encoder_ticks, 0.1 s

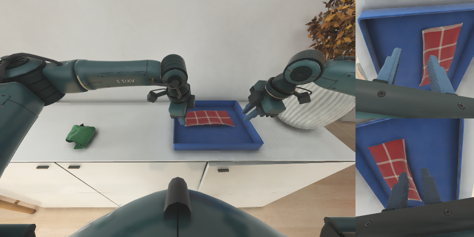R joints 107 67 -99 117 90 -76 140, 454 -264 141, 30 13 -95, -95 0 -30, 21. L joints 98 18 -91 103 -98 79 -18, 457 -25 130, 29 -17 -94, 92 -21 32, 43. Torso joints 342. Base. Head 0 43. Camera 112 0 439, 73 0 -68, 0 -100 0
3268,2808,920,3379,3077,1180,3637,21,3165,2253,1014,3214,932,2943,1843,43,342,0,0,2048,2048,2537

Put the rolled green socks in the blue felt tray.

3290,2808,931,3377,3119,1118,3630,28,3165,2345,1024,3268,989,2956,1647,55,342,0,0,2048,2047,2537
